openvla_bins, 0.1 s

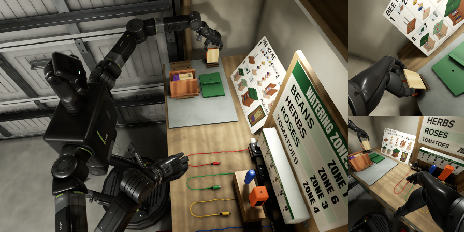R -23 166 817, -8 12 99, 94 -32 11, 96, tips 15 -12 123, 21 106 124, 4 106 125, -13 107 122, -28 104 102. L 229 -390 1306, 10 47 88, -100 5 8, 41, tips 15 -8 124, 15 -85 125, 6 -45 63, -10 -43 56, -22 -42 51. Base. Camera 1015, -9 -57 -81

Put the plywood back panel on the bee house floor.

128 128 128 128 128 128 255 128 128 128 128 128 128 128 128 128 128 128 128 128 128 128 122 129 112 125 140 145 70 128 128 128 128 128 128 128 128 128 128 128 128 128 128 128 128 128 128
